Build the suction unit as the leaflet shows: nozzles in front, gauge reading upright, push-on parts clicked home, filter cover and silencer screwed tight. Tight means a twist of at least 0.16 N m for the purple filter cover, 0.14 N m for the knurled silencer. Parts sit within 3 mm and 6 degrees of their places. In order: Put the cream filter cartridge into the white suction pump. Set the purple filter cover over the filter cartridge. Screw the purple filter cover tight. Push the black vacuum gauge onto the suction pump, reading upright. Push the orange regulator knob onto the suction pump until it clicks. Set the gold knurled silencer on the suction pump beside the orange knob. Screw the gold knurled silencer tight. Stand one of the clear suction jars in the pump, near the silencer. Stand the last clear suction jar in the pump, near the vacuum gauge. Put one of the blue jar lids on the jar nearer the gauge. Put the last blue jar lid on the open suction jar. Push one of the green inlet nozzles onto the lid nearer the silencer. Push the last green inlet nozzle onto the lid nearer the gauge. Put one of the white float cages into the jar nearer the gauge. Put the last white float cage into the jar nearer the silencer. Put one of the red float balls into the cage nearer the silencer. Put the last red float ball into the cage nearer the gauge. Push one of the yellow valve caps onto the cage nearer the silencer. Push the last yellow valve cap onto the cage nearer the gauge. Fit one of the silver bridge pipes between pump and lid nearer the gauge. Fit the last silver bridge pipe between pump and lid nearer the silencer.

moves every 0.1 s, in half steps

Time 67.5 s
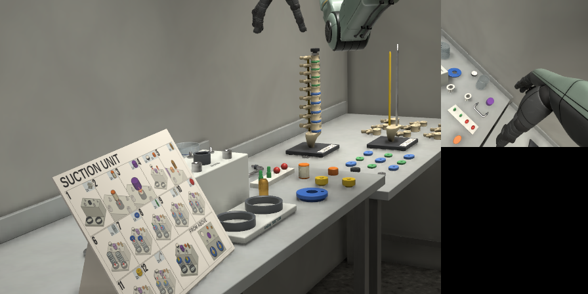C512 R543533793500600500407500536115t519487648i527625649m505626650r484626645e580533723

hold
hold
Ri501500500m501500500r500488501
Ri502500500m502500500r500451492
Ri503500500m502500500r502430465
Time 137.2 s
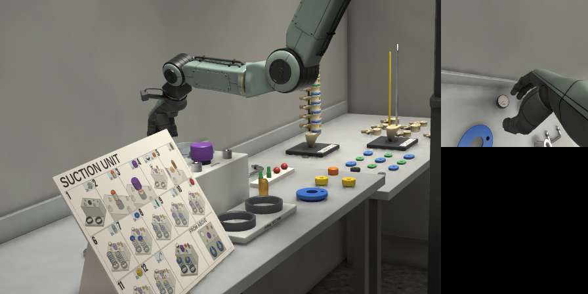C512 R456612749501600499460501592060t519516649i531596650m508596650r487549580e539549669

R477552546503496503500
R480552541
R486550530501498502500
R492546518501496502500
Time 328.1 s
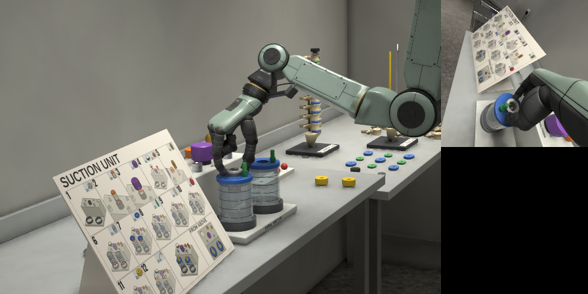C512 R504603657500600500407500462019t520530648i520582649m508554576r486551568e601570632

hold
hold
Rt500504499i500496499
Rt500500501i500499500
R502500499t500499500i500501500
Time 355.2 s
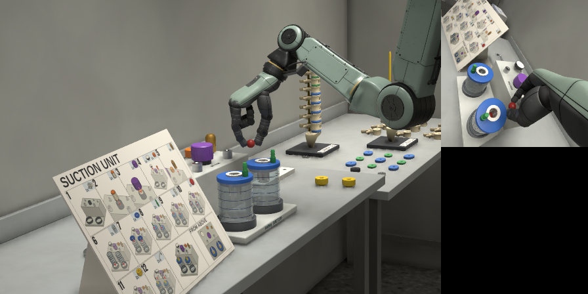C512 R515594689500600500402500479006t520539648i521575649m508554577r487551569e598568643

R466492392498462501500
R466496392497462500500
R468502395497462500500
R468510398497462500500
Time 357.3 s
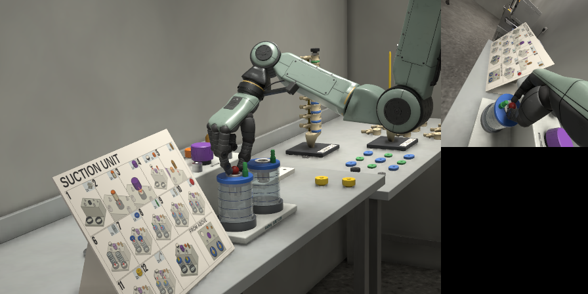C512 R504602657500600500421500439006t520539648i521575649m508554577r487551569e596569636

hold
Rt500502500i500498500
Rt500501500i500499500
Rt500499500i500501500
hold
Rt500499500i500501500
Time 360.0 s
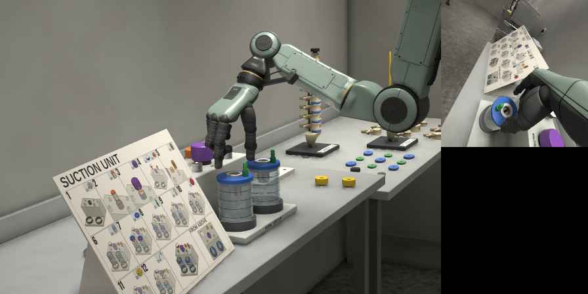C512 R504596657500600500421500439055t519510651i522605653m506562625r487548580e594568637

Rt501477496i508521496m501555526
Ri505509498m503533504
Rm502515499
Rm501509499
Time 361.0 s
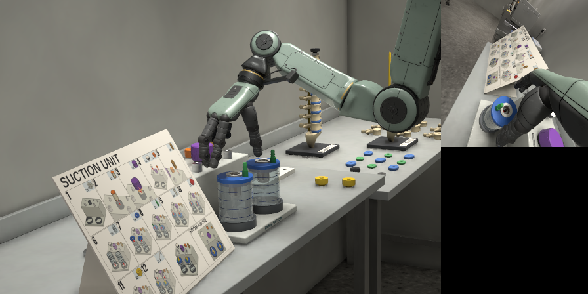C512 R505594658500600500421500439115t520490648i530624650m508624650r487548580e594568638

R525468547500504500500t500513500i500491500m500490500
R538476572500506500500t499510500i500491500m500489500
R546488587499508498500t499509500i500490500m500489500
R550502592500508497500t500510500i500490500m500489500
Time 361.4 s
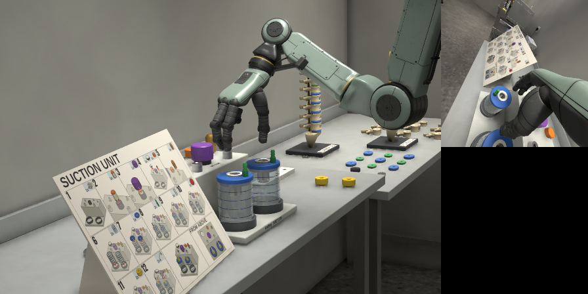C512 R512589672499600499418499443087t519505649i530611650m508610650r487548580e594567642

R554510591502508499500t500511500i500490500m500489500
R555516589502506499500t500511500i500490500m500489500
R557518588502506499500t500509500i500489500m500489500
R560520586502508499500t500508500i500489500m500489500
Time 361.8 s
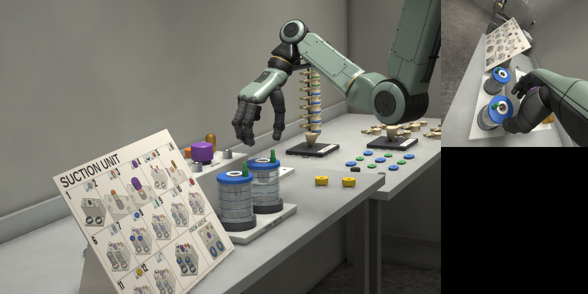C512 R525592692499600499415499448060t519518649i530598650m508596650r487548580e596566649

R564522584502508499500t500501500i500495500m500495500
R567520582502508499500t500502500i500495500m500496500
R569520578502508499500t500499500i500499500m501500500
R572522575500506497500t501512498i500494499m500494499r500500499
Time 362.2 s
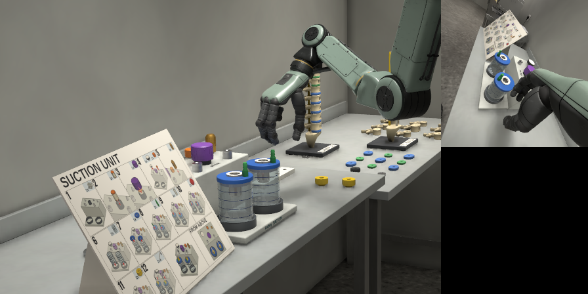C512 R539597710499600499412499453050t519521649i530590650m508590650r487548580e599565655

R575520573500506497500t500501500i501499500m500499500r500500501
R577520571502508499500t500504500i500498500m500498500r499500500
R578522567503508497500t499496501i500501501m500502501r500500501
R580524563503508497500t500498500
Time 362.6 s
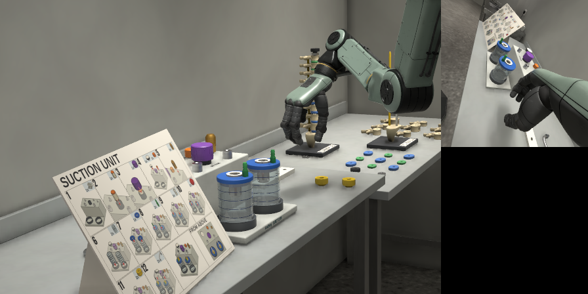C512 R556601726500600499409499458043t520526649i530588650m508588650r486548580e604563663

R582530559502508499500m500501500
R581536557502506499500
R578546554502506499500
R571556550502508499500
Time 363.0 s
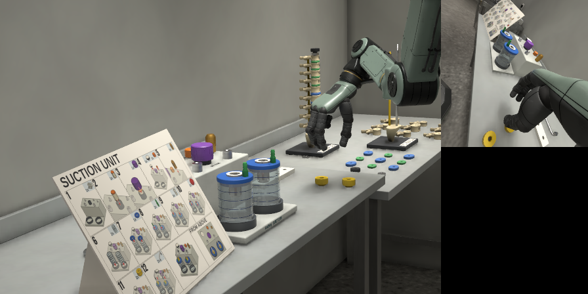C512 R574610739499600499407499463046t519523649i530589650m508589650r487548580e609560670

R559570539500508497500
R545576528500508497500
R527566516503506497500
R511550507
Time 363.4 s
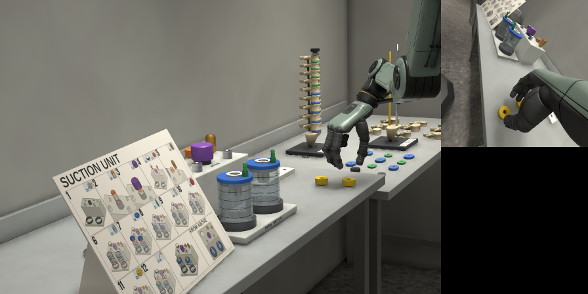C512 R585623745500600498405500468046t519523649i530589650m508589650r487548580e613558675

R501526502502502499500
R499508498
hold
hold
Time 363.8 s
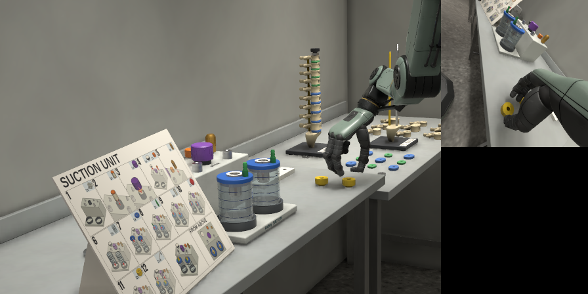C512 R585629745501600499405500469046t519523649i530589650m508589650r487548580e613557676

hold
hold
R498498501
hold
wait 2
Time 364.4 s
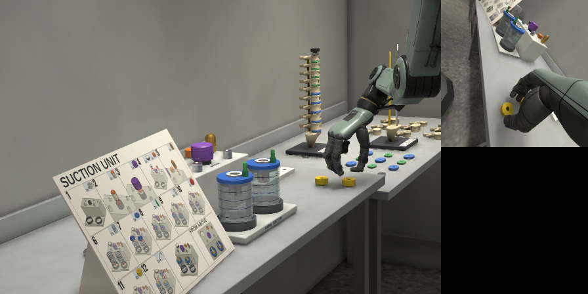C512 R585628746501600499405500469046t519523649i530589650m508589650r487548580e613557676

R500512500501500502500
R499524498
R499528498
R500526500
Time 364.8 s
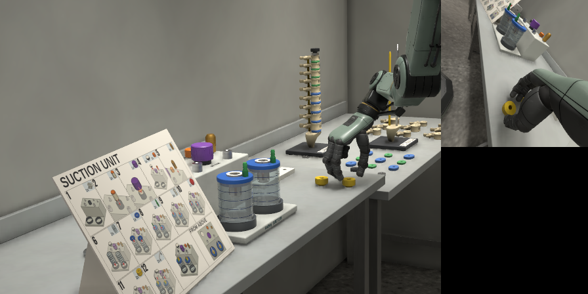C512 R585633745500600500405500469046t519523649i530589650m508589650r487548580e613557676

R500520500
R500514500
hold
R500502500
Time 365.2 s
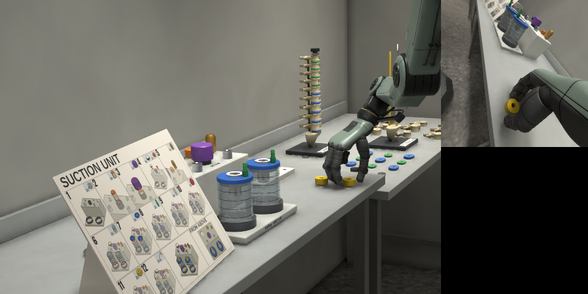C512 R585636746500600500405500469046t519523649i530589650m508589650r487548580e613557677

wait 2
Rt500502500i500496499m500498500
Rt500505500i500493499m500495500
Rt500505500i500494500
Rt500504500i500496500m500495500
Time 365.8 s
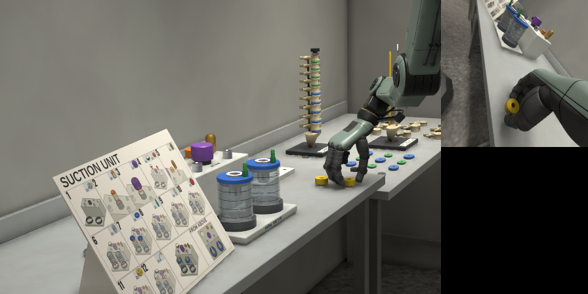C512 R585636746500600500405500469037t520527649i530583650m508584650r487548580e613557677

Rt500504500i500496500m500495500
Rt500504500i500495500m500495500
Rt500504500i500495500m500495500
Rt500499500i500501500m500495500
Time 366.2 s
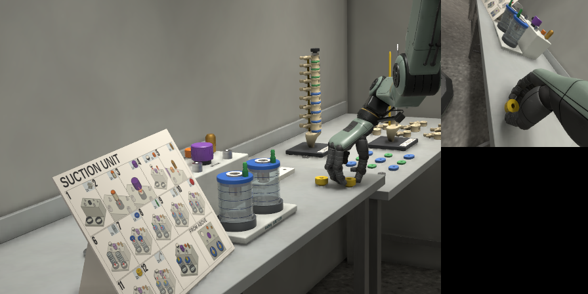C512 R585636746500600500405500469030t520530649i531579650m508579650r487548580e613557677

Rt500508498i500496499m500497499r500500499
Rt502525493i499489497m500491496r500500497
Rt503533489i498485495m499487494r500500496
Rt503530490r500500496
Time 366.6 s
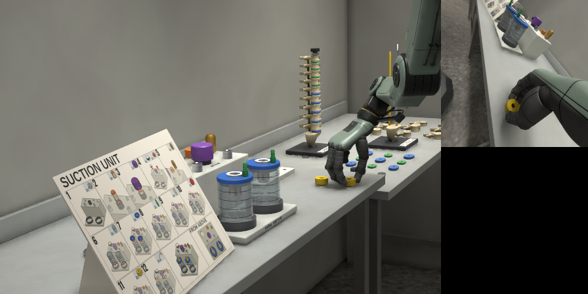C512 R585636746500600500405500469026t519533648i531578650m508578650r487548577e613557677

R500496500t503530490i497484495m499485494r500500496
R499478498r500500497
R492458497t503531490i498483495r500500497
R469442485500498500500t504532489m500485494r500501497
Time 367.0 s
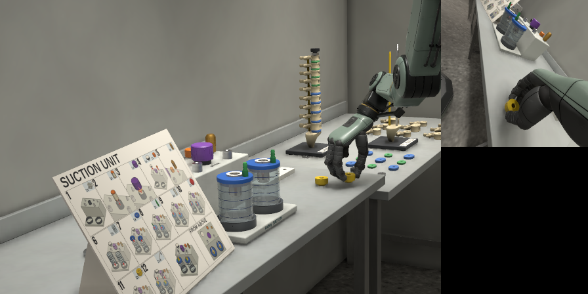C512 R584631745500600500405500469026t519533648i531577650m507578650r487549573e613558675

R444432474t504536487i498481494m500483493r500501497
R425436464500498500500t505540484i497479493m499481491r500501497
R415442459500496500500t505542483i496478492m499480491r500501497
R411448455
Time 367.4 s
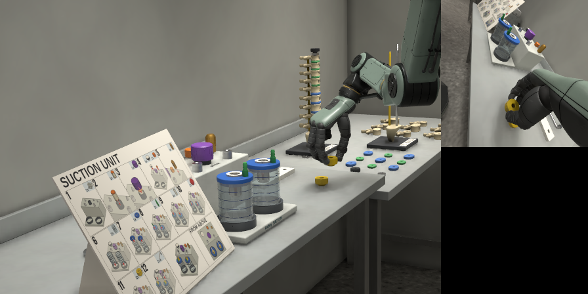C512 R571619739500600501405501468025t519533648i532577650m507578649r487550570e608561668

R413452451498498501500r500501498
R416454445r500502499
R420456440498498501500
R423454434
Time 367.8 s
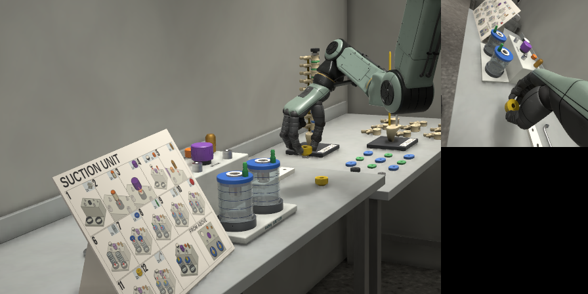C512 R551607726501600501406501466025t519533648i531577650m508578649r487552567e602564660

R426456429498498501500
R432458424
R438460419497496503500
R443462415
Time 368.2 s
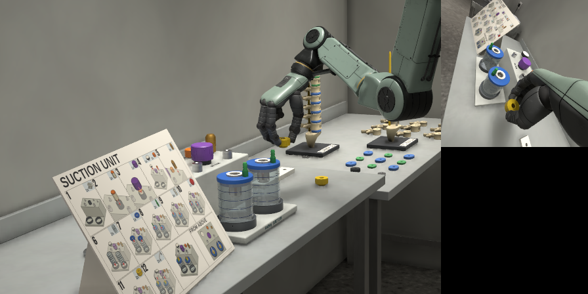C512 R535597709501600501407501464025t519533648i531577650m508578649r487552567e599566652

R446470412498498501500
R449482412
R457498419498498501500
R472518442
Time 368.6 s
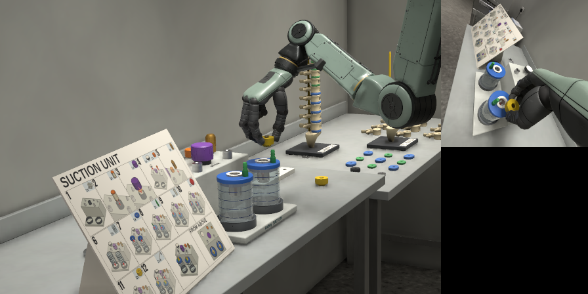C512 R524593690501600501407501463025t519533648i531577650m508578649r487552567e599568644

R485530470498498501500
R494522490
R499508498
hold
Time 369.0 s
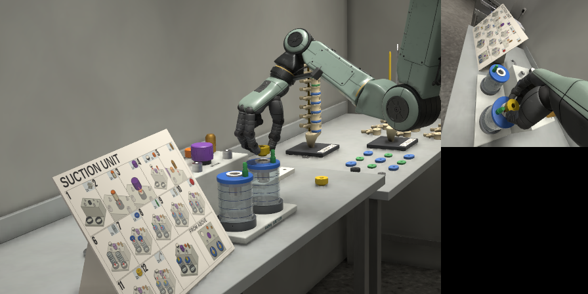C512 R522597686500600500408500462025t519533648i531577650m508578649r487552567e600569641

hold
R500506500498500501500
R500510503496500501500
R500512503
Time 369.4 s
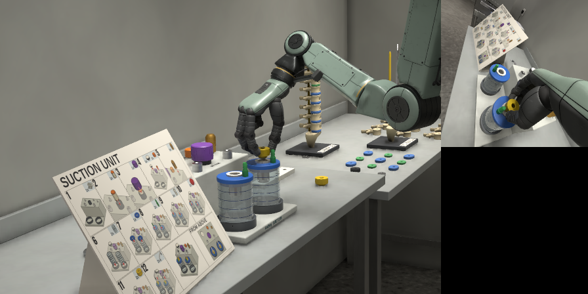C512 R522598686500600499408499462025t519533648i531577650m508578649r487552567e601569641

R500510503t507541482
R500508500
R500508500
R500506500
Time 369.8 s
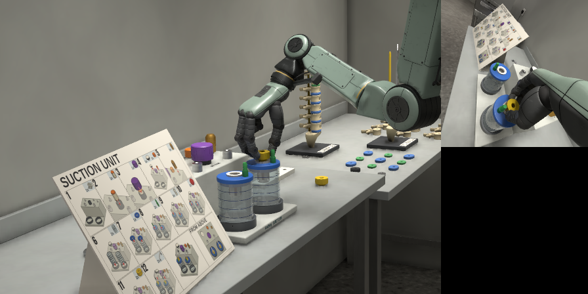C512 R522600686500600498408499462025t520534648i531578650m508578649r487552567e601569641

R500504500
R500508500
R500514500
R502518499
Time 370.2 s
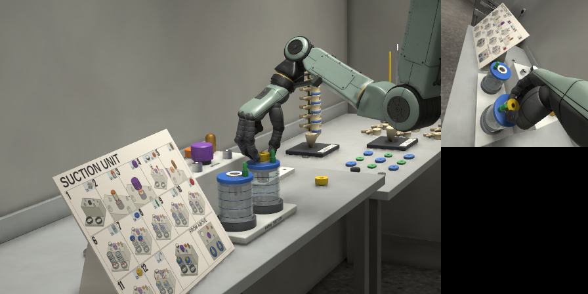C512 R522601687499600498408499462025t520534648i531577650m508577649r487552567e601569640

R502524499
R500530500500500497500
R500536500t504541483i497479492
R502540499
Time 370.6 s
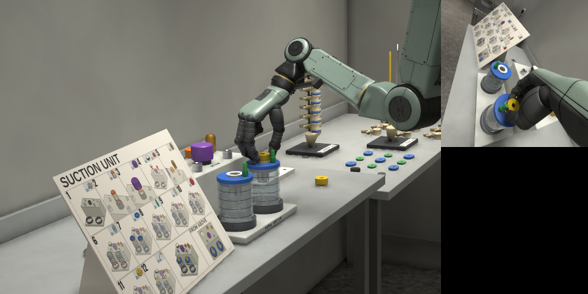C512 R522602686499600499408498462025t521533648i531576649m508577648r487552567e601569640

hold
R501530502
R501518502
R500510503
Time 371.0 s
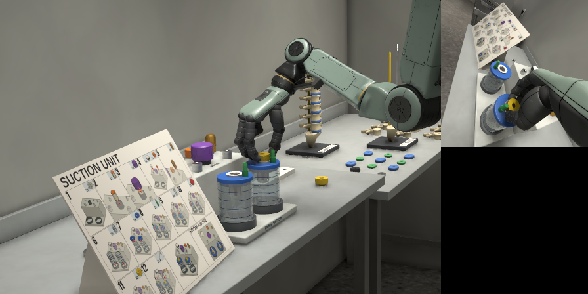C512 R522602686499600499408498462025t520533648i532576649m508577648r487552567e601569640

R500504503
R501502502
hold
hold
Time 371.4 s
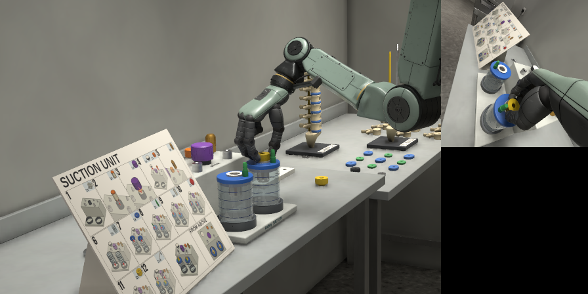C512 R522602687500600499408499462025t520533648i532576649m508577649r487552567e601569641

hold
Rt504536486i497483494m500484493
R500502500t501516496i499493498m500493498
R500500500t500499500i500501500m499500500
Rm499500500
R500500500m500501500
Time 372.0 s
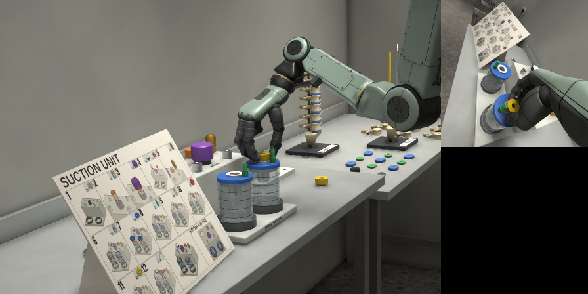C512 R522602687500600499407500462029t520530648i532578649m507578649r487552567e601569641

R500498500t500500499i500501500
Rt500499500i500502500m500502500
R500494500t500495500i500506500m500506500r500499502
R501478502t500492500i499510500m501512500r500497507
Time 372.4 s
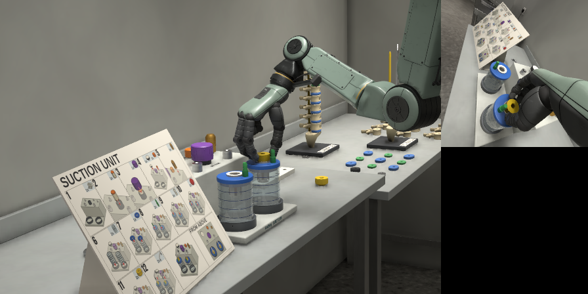C512 R522601687500600499408500462037t520527648i532582650m507583649r487551569e601569641

R503462503t500494500i499508500m501508500r500497508
R511454516500502500500t500498500r500498508
R521456534m500500501r500499505
R537478555r500500504
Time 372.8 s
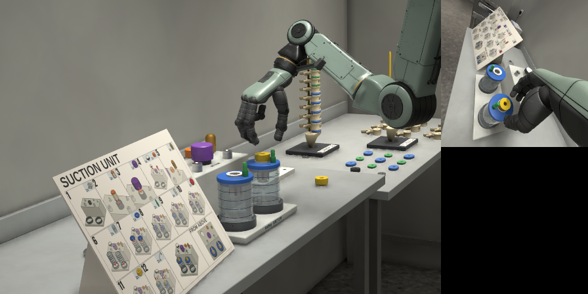C512 R524592691500600499407499463047t520523648i531589650m508589649r487548578e599568644

R550504573500502500500r500500502
R555524579
R556534581
R555542579502502499500
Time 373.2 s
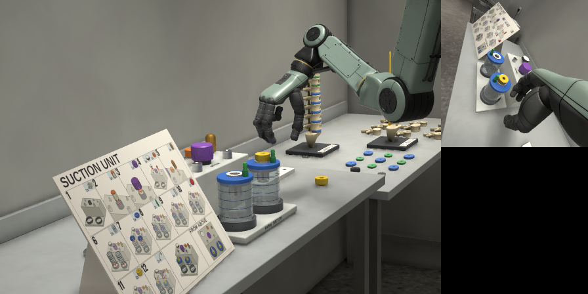C512 R538597710499600498407499464047t520523648i531589650m508589650r487548579e600566652

R552546576
R554546575502502499500
R552546576
R551548575502502499500
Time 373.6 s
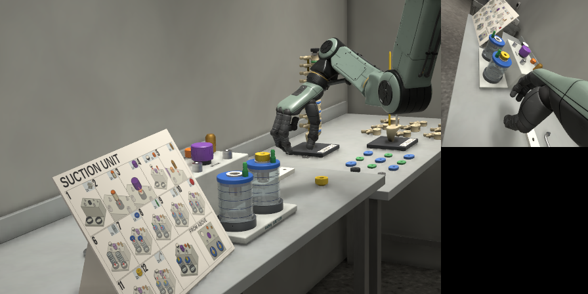C512 R548606725499600498406499465047t520523648i531589650m508589650r487548579e602564661

R551550575504502499500
R552550574504502499500
R551550572
R547550567502502499500
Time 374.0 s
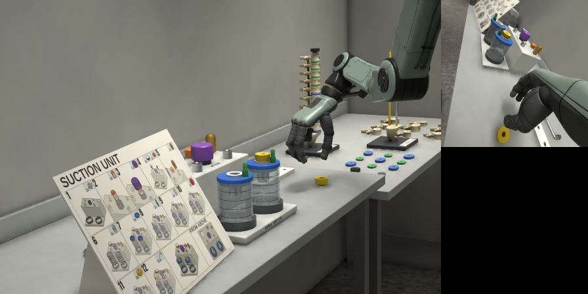C512 R561619743499600499406499466047t520523648i531589650m508589650r487548579e604558673

R542550561
R532544546503502500500
R519536528
R509522513
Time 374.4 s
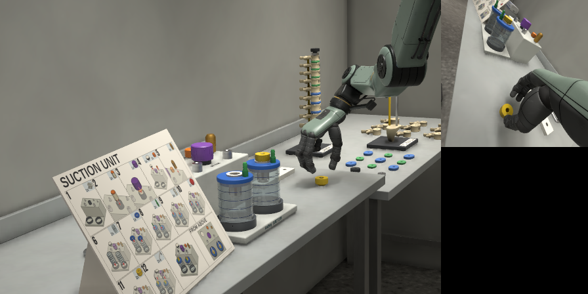C512 R567628752499600499406499467047t520523648i531589650m508589650r487548579e606552684

R501508504
hold
R499500498502500499500
hold
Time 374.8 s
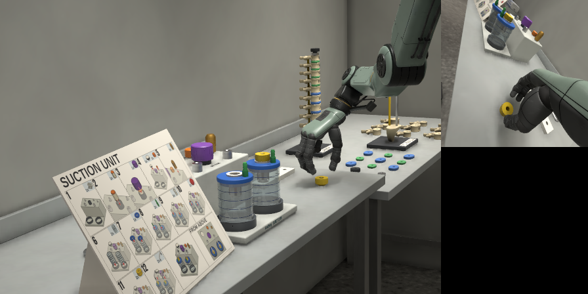C512 R567629752500600500405500467047t520523648i531589650m508589650r487548579e606551685

hold
R502508499
R502518499
R500524500
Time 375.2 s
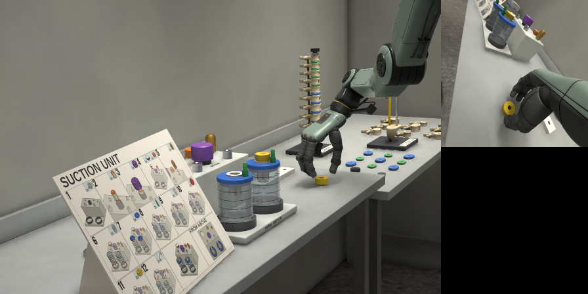C512 R567631752500600500405500467047t520523648i531589650m508589650r487548579e606551685

R500528500
R500522500
R500514500
R500508500
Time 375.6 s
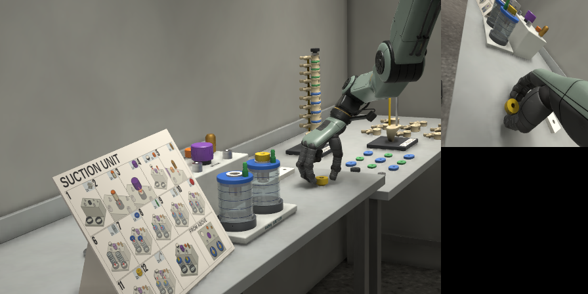C512 R567636752500600500405500467047t520523648i531589650m508589650r487548579e605549687

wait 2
Rm500498500
Rt500504501i500496501m500495500
Rm500495500
Rt500504500i500495500m500495500
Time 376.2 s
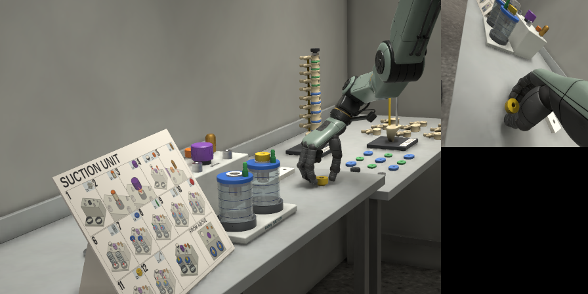C512 R567636752500600500405500467039t520527649i531585650m508584650r487548579e605549687

Rt500505500i500494500m500495500
Rt500505500i500493500m500495500
Ri500494500m500494500
Rt499500500i500493500m500494500
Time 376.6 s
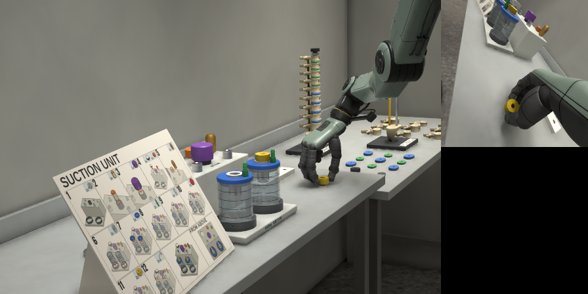C512 R567636752500600500405500467030t520530649i531579650m508579650r487548579e605549687

Rt501513497i499493498m500495498r500500499
Rt503530490i498487495m499489494r500500497
Rt505545482i497482493m499483491r500500496
R499482498t505543482i497480492m499481491
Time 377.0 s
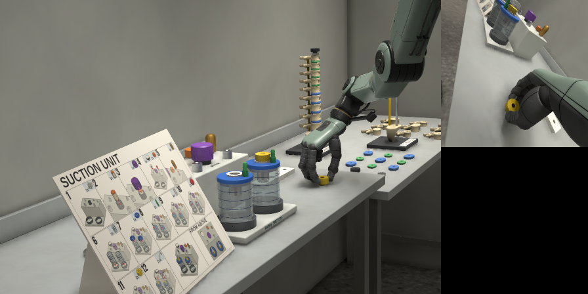C512 R567636752500600500405500467025t519533648i531577650m508578649r487549576e605549687

R499460498i496478492m499480491r500500497
R493438492500498497500r500500497
R490424485499496498500r500500497
R482420473500496500500r500501497
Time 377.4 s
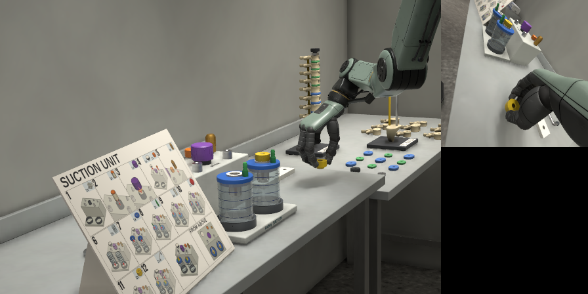C512 R565621750500600501406501466025t519533648i530578650m507578649r487549572e605553682

R473420460500496500500r500501497
R463426445498496501500
R454434431497496500500r500501497
R448442424497496500500
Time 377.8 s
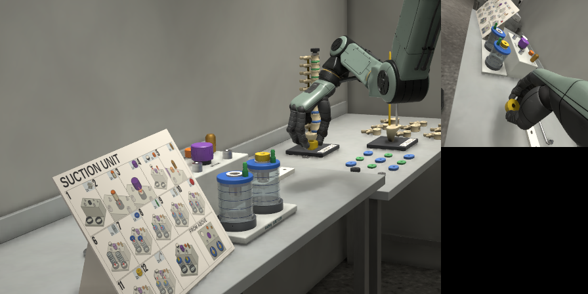C512 R557605737501600501407501463025t519533648i530578650m507578649r487550569e603559671

R443452418498496501500
R441460413498496501500r499502499
R442468410497496500500
R442470410497496500500
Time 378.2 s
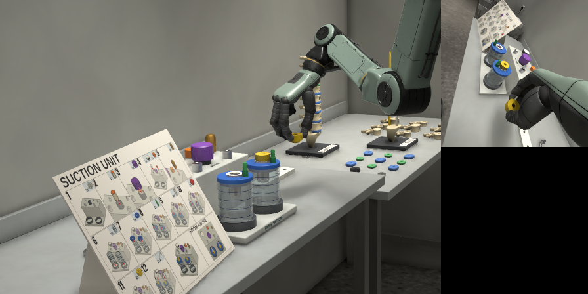C512 R544597718501600501408501460025t519533648i530578650m507578649r486552567e601564659

R439472410498494501500
R439472410
R439472410498496501500
R439472410498496501500
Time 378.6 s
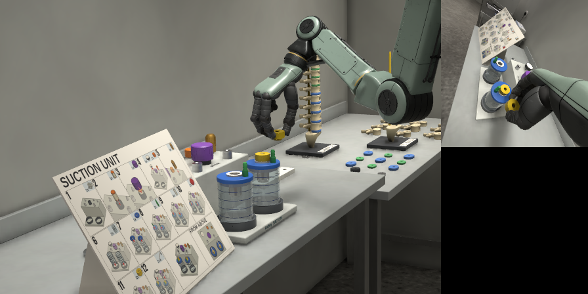C512 R531590698501600501410501457025t519533648i530578650m507578649r486552567e599567650

R439472410498496501500
R440474412497496503500
R439476410497496503500
R440482409498496501500
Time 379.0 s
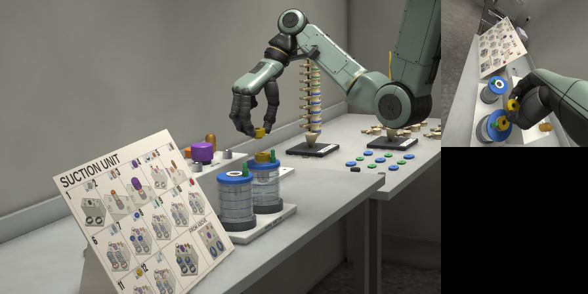C512 R518584678500600501411501454025t519533648i530578650m507578649r486552567e596568643

R439494407498494501500
R440512412
R449538425498496501500
R462556443498496501500
